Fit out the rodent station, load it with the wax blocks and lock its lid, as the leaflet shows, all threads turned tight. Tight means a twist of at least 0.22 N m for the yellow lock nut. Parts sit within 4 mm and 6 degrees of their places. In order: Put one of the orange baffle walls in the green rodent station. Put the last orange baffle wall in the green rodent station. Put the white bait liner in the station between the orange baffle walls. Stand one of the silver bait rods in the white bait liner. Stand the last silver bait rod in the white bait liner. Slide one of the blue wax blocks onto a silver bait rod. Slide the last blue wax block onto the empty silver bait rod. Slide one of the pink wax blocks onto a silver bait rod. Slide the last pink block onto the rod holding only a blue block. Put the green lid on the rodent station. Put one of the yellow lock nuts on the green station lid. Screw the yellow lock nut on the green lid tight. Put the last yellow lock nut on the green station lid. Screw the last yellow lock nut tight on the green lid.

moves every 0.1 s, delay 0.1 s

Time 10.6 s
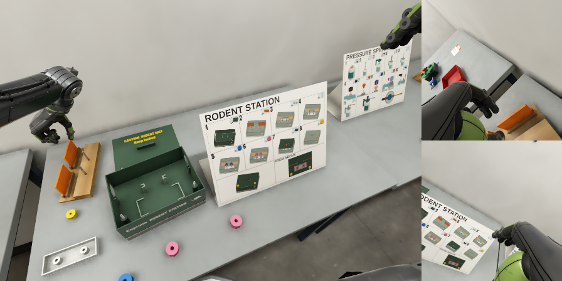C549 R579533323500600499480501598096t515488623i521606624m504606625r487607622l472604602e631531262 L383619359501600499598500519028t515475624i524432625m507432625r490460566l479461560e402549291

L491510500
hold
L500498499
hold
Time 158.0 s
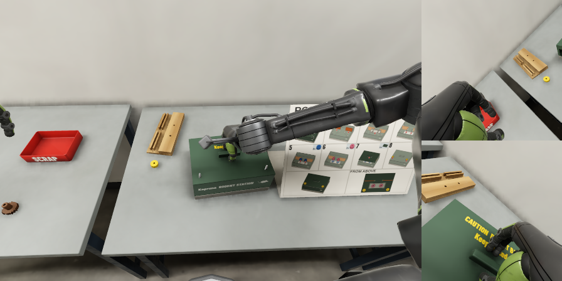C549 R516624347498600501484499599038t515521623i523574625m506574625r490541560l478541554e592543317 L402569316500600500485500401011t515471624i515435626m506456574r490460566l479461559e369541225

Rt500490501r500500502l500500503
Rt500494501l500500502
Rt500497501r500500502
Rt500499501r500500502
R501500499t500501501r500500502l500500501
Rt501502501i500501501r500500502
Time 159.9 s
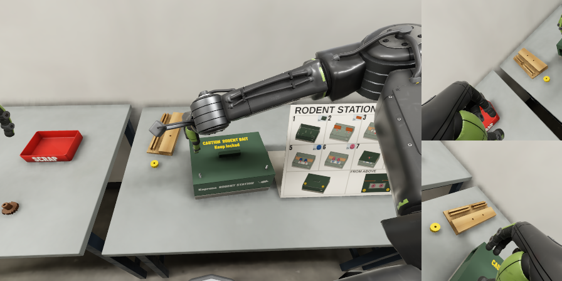C549 R486610346499600500465499594042t515518625i524575626m506575625r490540566l479539560e569535324 L402569316500600500485500401011t515471624i515435626m506456574r490460566l479461559e369541225

R458526513500487500500
R462533513500488500500
R464536512501488500500
R467536510501489500500
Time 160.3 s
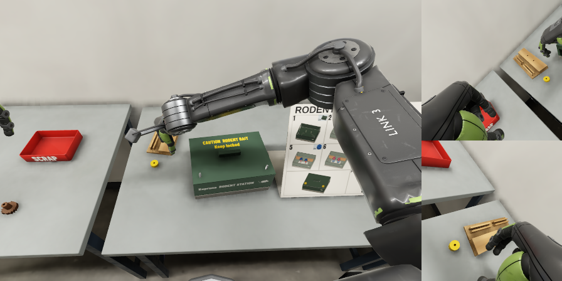C549 R467620351500600499448501585042t515518625i524575626m506575625r490540566l479539560e553542326 L402568316500600500485500401011t515471624i515435626m506456574r490460566l479461559e369541225

R470535507501491500500e467525494
R478528504501493500500
R487520502501496500500
R496511501
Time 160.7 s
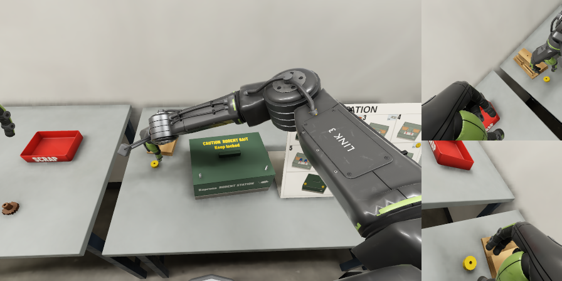C549 R453635354500600499437501577042t515518625i524575626m506575625r490540566l479539560e539553324 L402569316500600500485500401011t515471624i515435626m506456574r490460566l479461559e369541225

R501503500501499501500
hold
hold
R499505498
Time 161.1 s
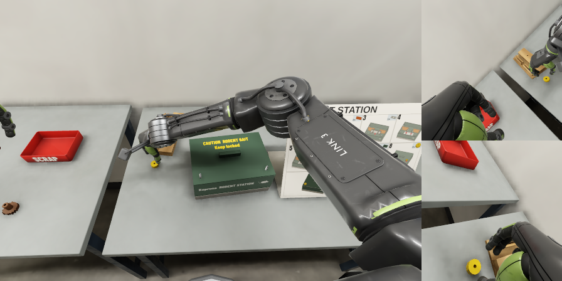C549 R452638355500600500435500576042t515518625i524575626m506575625r490540566l479539560e538556324 L402569316500600500485500401011t515471624i515435626m506456574r490460566l479461559e369541225

R498512496
R499519496
R500522498
R501519499
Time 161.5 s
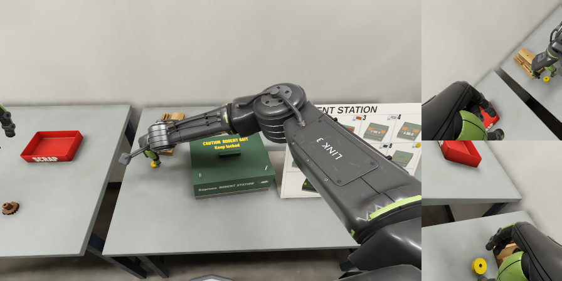C549 R451643354500600500435500576042t515518625i524575626m506575625r490540566l479539560e536560323 L402569316500600500485500401011t515471624i515435626m506456574r490460566l479461559e369541225

R501513499500500500500
R501506499
R501502499
hold
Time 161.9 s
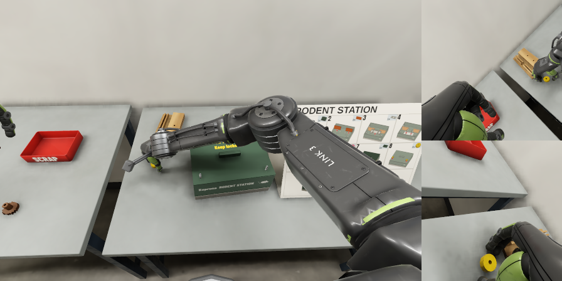C549 R451650353500600500435500576042t515518625i524575626m506575625r490540566l479539560e535565321 L402569316500600500485500401011t515471624i515435626m506456574r490460566l479461559e369541225

hold
Rt500506500i500493500m500496501
hold
Ri500493499m500495500
Rt500506500i500493500m500494500
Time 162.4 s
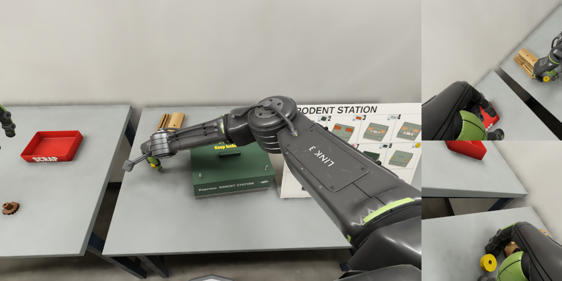C549 R451650354500600500435500576036t515521625i524570626m506573626r490540566l479539560e534565321 L402569316500600500485500401011t515471624i515435626m506456574r490460566l479461559e369541225

Rt500506500i500494500m500494500
Rt500506500i500495500m500495500
Rt500507500i500493500m500494500
Rt501505500i500496500m500494500
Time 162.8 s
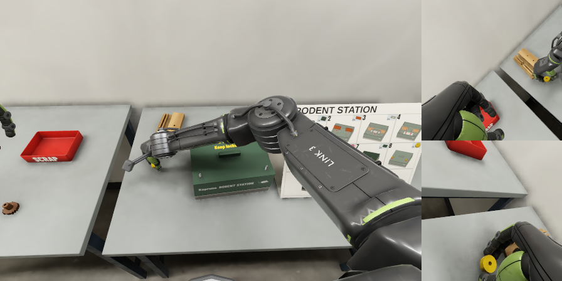C549 R451649354500600500435500576025t514525625i524563626m506566626r490540566l479539560e534565321 L402569316500600500485500401011t515471624i515435626m506456574r490460566l479461559e369541225

Rt501502499i500499499m500494499
hold
Rt501512497i499493498l500500499
Rt501519496i498490498m500495498r500500497l500500498
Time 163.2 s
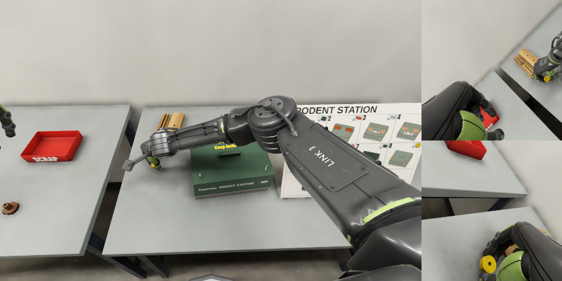C549 R451649354500600500435500576022t515525625i524562625m506561626r490540566l479539560e534565321 L402569316500600500485500401011t515471624i515435626m506456574r490460566l479461559e369541225

Rt502524494i498488497m500493497l501500497
Rr500500497
Rt502521494i498488496m500492496r500500497l501501497
hold
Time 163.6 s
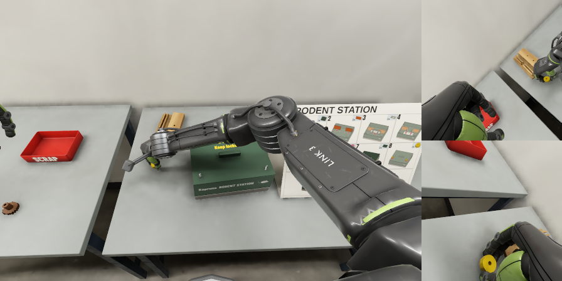C549 R451649354500600500435500576019t514527625i524561626m506561626r491540563l479539557e534565321 L402569316500600500485500401011t515471624i515435626m506456574r490460566l479461559e369541225

R501498499r500500497l500500498
R502494499r500500497l500500498
R503487498t502518495i498489497m499494497l500500498
R505479496500498500500t502516496i498490497m500495498r499501498l500501498
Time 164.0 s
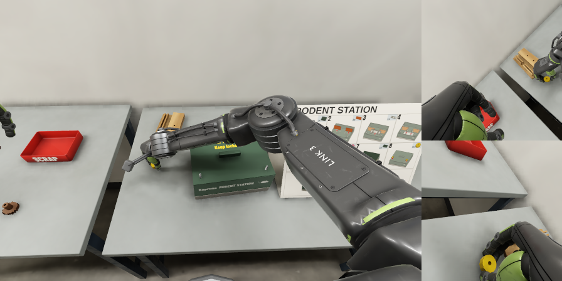C549 R451649353500600500435500576018t514527625i525561626m506561625r491540559l479539554e535564321 L402569316500600500485500401011t515471624i515435626m506456574r490460566l479461559e369541225

R510471491500495500500
R519463484500492500500t503516496r499501499l500501499
R527458479500489500500t503517496m499494498r500501499l500501499
R531456477499487500500t503519495i498489496m499493497e540464507
